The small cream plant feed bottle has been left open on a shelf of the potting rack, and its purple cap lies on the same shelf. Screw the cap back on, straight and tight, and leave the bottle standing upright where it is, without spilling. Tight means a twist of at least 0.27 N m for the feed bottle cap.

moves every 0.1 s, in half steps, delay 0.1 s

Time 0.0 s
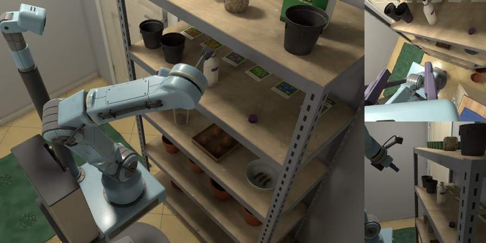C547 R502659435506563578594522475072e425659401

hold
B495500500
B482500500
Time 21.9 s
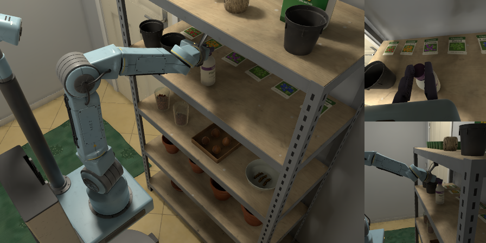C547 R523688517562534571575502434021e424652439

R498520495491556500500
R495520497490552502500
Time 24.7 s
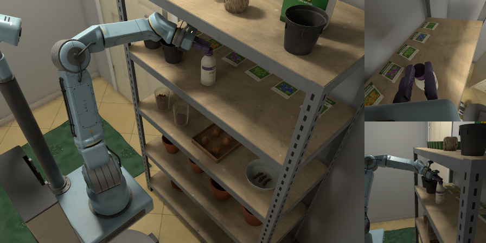C547 R521690515591534477475499403021e413664475

R502546505492518516500e526508520
R499544506492520516500e527512526
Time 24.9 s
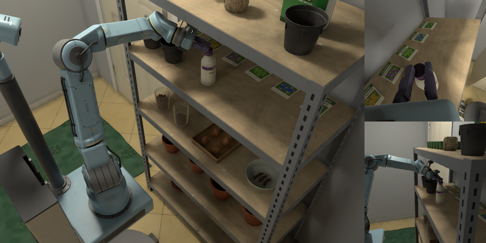C547 R521690515590534472470500405021e415664477

R501544507493520514500e528512528
R501544507493520514500e528514528
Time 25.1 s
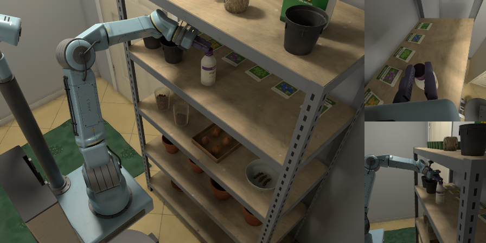C547 R521690515587534465463500407021e417665479

R500544509493520514500e531514527
R498544508494520515500e531516527
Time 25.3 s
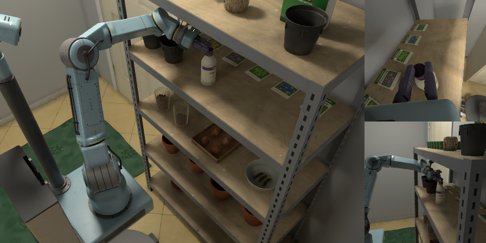C547 R521690515584534458456499410021e419667481

R500544509494518515500e529516526
R500544509493512517500e521512520
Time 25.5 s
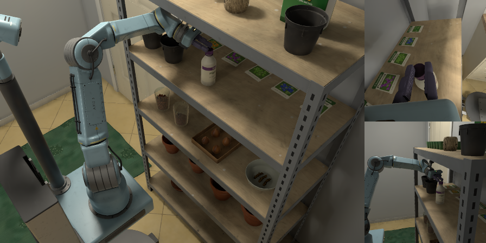C547 R520690515581534452449499414021e422668483

hold
R501544507496500516500
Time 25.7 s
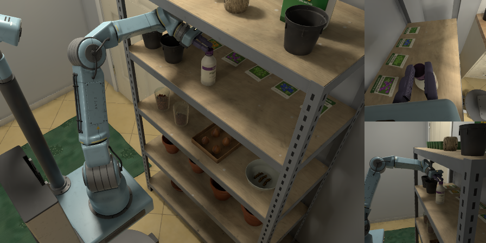C547 R520690515579533448446499416021e422668484

hold
hold
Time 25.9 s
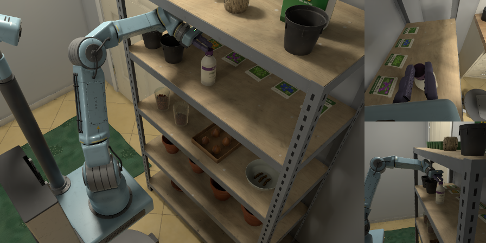C547 R520690515579533448446499416021e422668484

R501536507500500513500
R502526505502500510500e510492489
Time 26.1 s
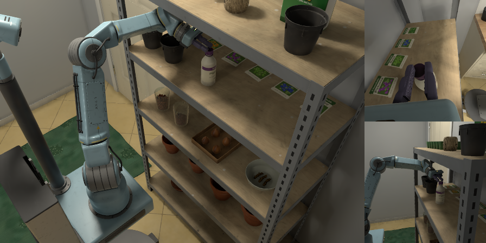C547 R520690515579533448446499416021e422668484

R501514503501498507500e513488484
R500504500500498504500e510490485
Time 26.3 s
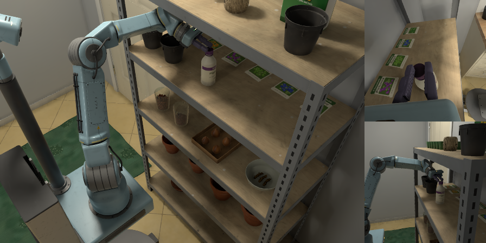C547 R520690515579534449446501416021e423667482

R500498500
R501492498498500504500
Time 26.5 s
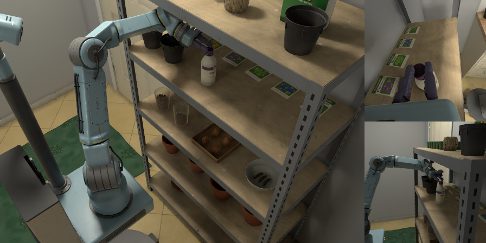C547 R520690515580534450446501416021e424667481

hold
hold
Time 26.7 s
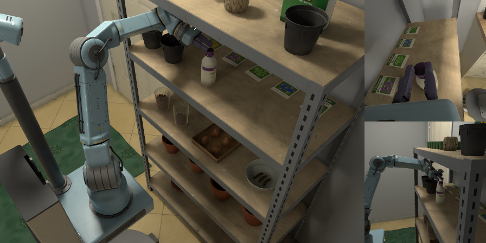C547 R520688515579534449446500416021e424666481

R500502500
hold
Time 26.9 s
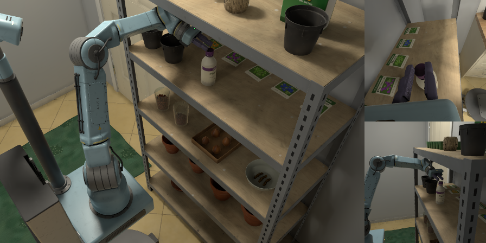C547 R520688515579534449446500416021e424666481

hold
R500500500
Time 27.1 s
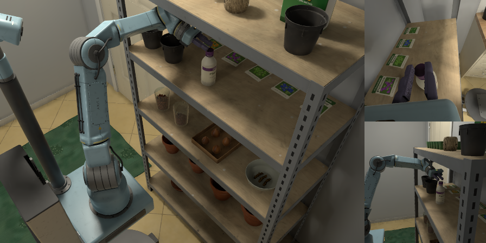C547 R520688515579534449446500416021e424666481

R500498500
R500500500500490500500
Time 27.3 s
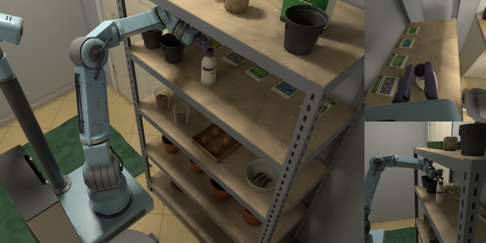C547 R520688515579534449446500416021e424666481

R503502499500478500500
R505500496500462500500
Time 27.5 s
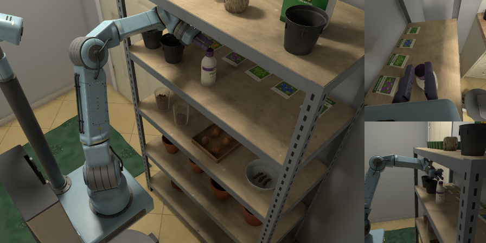C547 R520688515582534454451500413021e424664476

R507502499500448500500
R508502497502436501500
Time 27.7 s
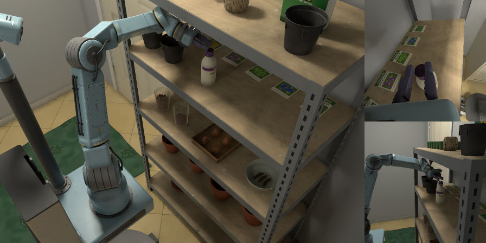C547 R521688515588534468466500406021e424659466

R508504502500426500500
R508504502500422500500
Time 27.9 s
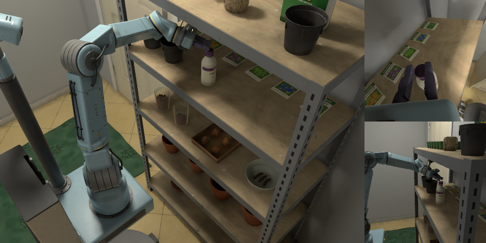C547 R522688515593534491490500400021e427654450

R507504504500424500500
R505502503500432500500
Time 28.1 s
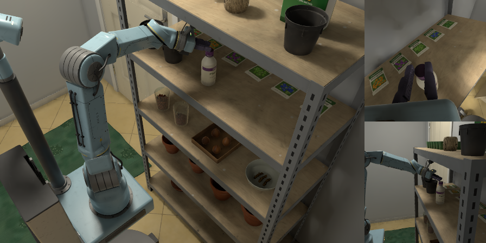C547 R522688515592534518520500402021e432652436

R504502502499442502500
R503502504499454502500
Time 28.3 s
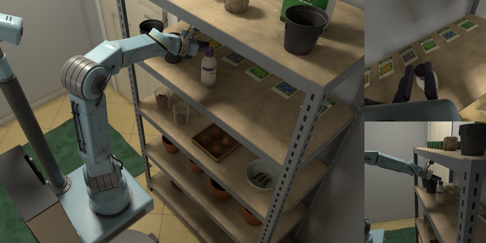C547 R523688515585534540542500409021e435652427

R504500500502468501500
R503500499502482501500
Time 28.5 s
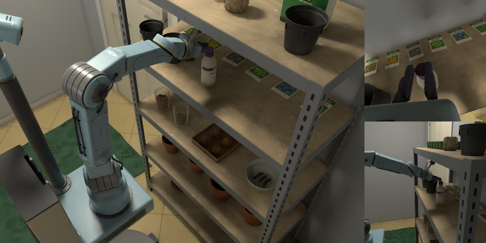C547 R523688516578535552556500417021e436652424

R501502498500494500500
hold
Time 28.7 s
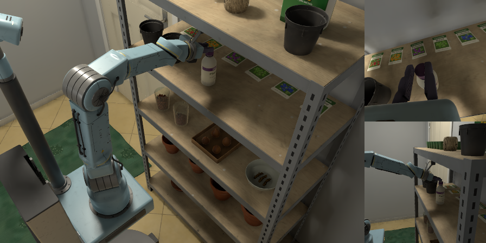C547 R523688515575535556560500420021e437652423

hold
hold
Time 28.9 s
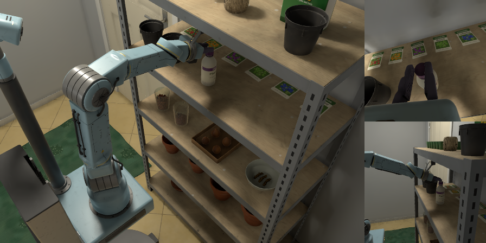C547 R523688515575534556560500420021e437652423

hold
R503506504
R505512507
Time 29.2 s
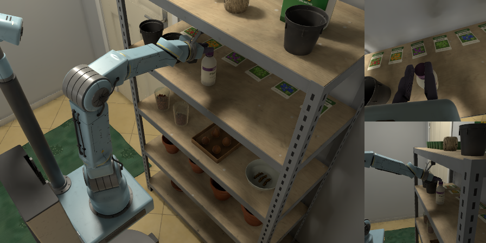C547 R523689516575534556560500420021e436652424

R505514507
R504518505497502501500
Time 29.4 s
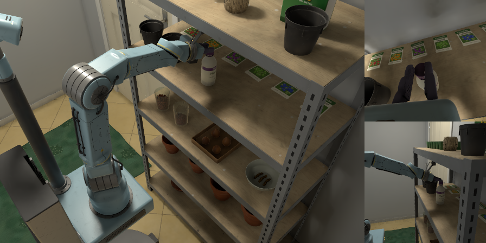C547 R524689516575534557560500420021e436652425

R504522505496508503500
R503524504495516502500
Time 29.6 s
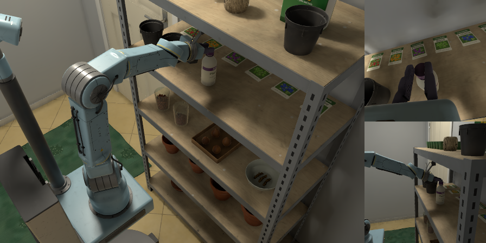C547 R524689516577534555558500419021e435651427

R503524504495526502500
R501524503495536504500
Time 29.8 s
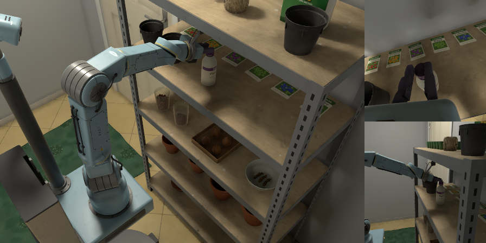C547 R524689516581533548551500414021e435651429

R501528503495542504500
R500530504493540505500
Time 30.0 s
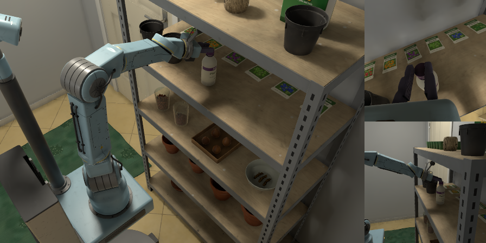C547 R523689516588533535537500407021e433652434

R503532506493530505500
R503534506495522506500
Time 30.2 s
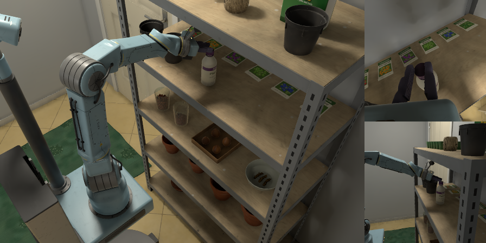C547 R523689516591533524526500403021e431652439

R504536505494512508500
hold
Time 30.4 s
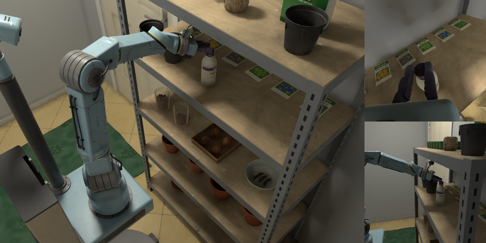C547 R523689516592533520521500402021e431652441

hold
R506538505494504511500
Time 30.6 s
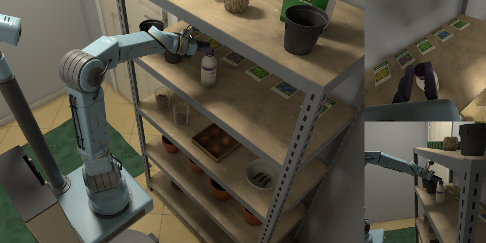C547 R523689516592533519521500402021e431652442

R506542505494508512500
R505542507494516512500e482508552
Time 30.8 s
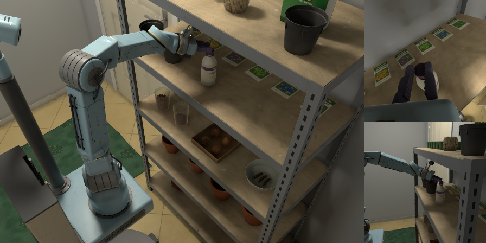C547 R523689516592534517518500402021e430652443

R505544507493524510500
R503542506493528510500
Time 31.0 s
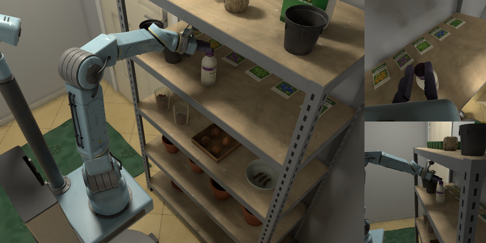C547 R523689516594534510510500401021e428653448

R504542505494528511500
R504542505494528511500
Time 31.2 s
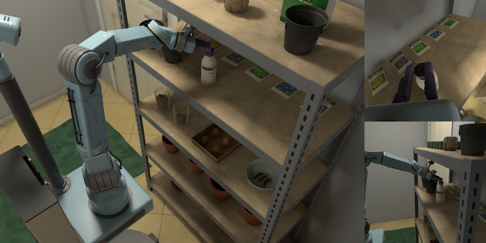C547 R522690516594534501501500400021e426654453

R505542503494528511500
R505542503494518511500
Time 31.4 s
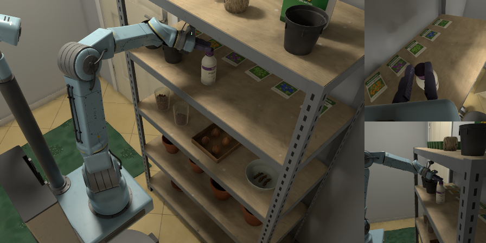C547 R522690516594534491491500400021e425656458

hold
hold
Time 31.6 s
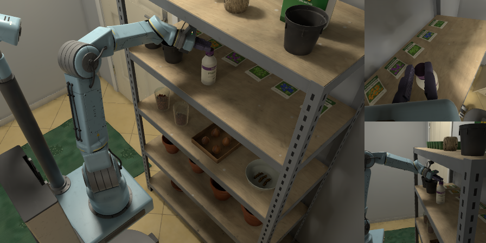C547 R522690516593534489489500401021e424656460

hold
R505542503495506513500
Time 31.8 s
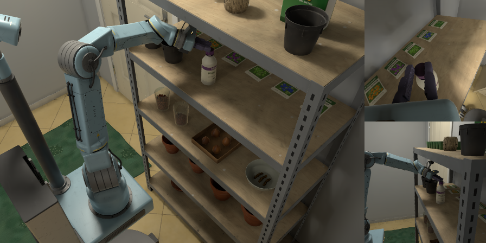C547 R522690516594534489489500401021e424656460

R505544503494510515500
R505544503495516513500
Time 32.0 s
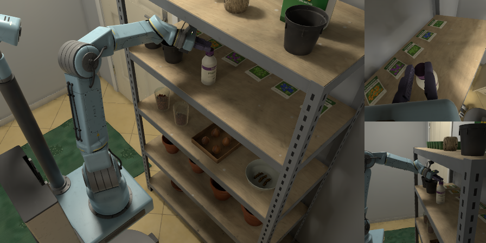C547 R522690516593535487486500401021e424657462

R504544502494522512500
R504544502494524512500
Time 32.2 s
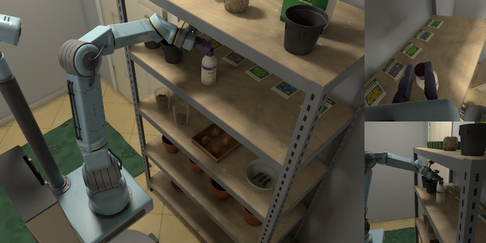C547 R522690516592534480479500402021e423658466

R504544502495526513500
R504544502495526513500
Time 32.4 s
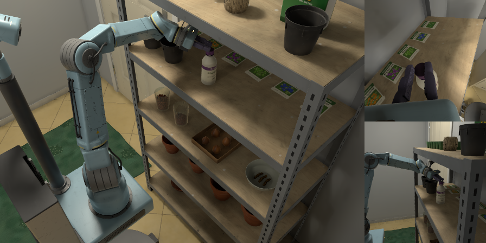C547 R522690516590535472471500404021e423660470

R503544504495524513500
R503544504495516513500
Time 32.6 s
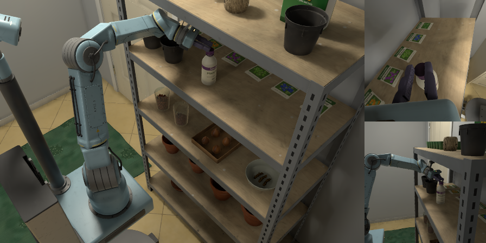C547 R522690516587535465463499407021e423663475

hold
hold
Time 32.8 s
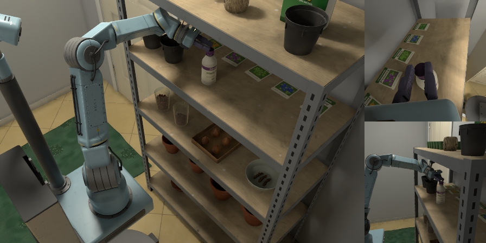C547 R522690516586534463461499408021e422663476

R504534502499502511500
R504524502501502507500
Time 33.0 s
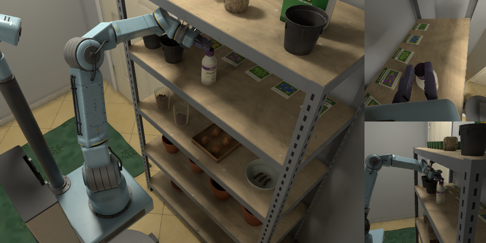C547 R522690516587534463461500408021e422663476

R502514501500502504500
R502504501501502503500
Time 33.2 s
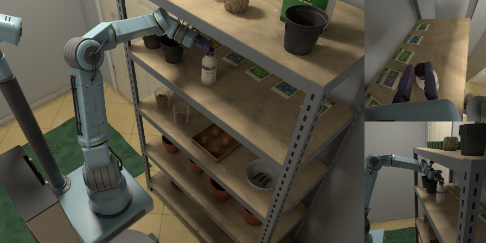C547 R522690516587533463461500408021e422663476

R502496501501502503500
R500492500
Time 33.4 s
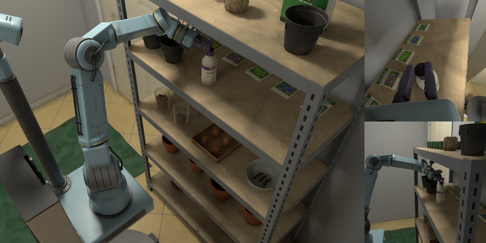C547 R522689516586534463460501408021e422663476

R500494500
R500498500
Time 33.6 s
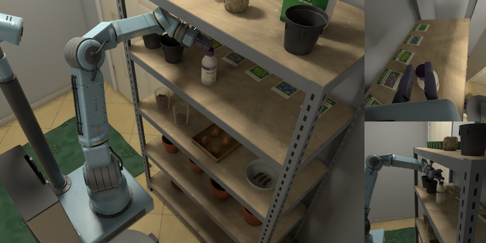C547 R522688516586534462460500408021e422663476

hold
hold
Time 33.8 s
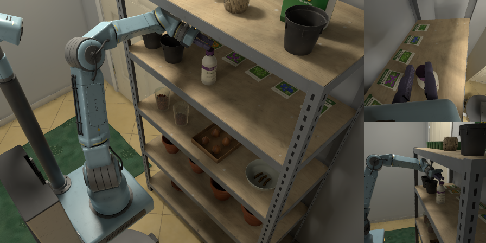C547 R522688516586534462460500408021e422663476

hold
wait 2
R500504500
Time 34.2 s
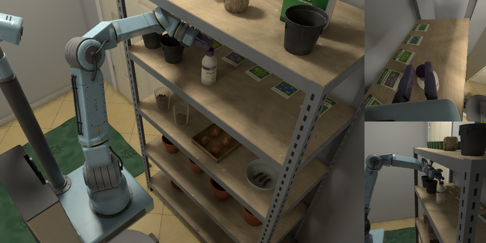C547 R522688516586535462460500408021e422663476

hold
hold
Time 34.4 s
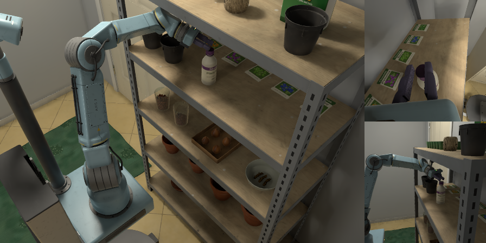C547 R522689516586535462460500408021e422663476

hold
R477502506500500500513
R450502510500500500539
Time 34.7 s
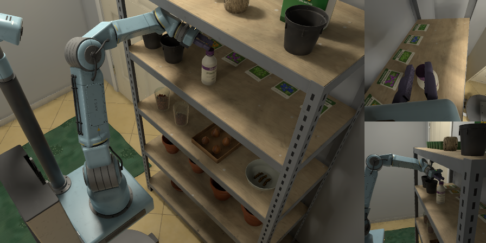C547 R522689516586535462460500408021e421663475

R420506506
R405512496
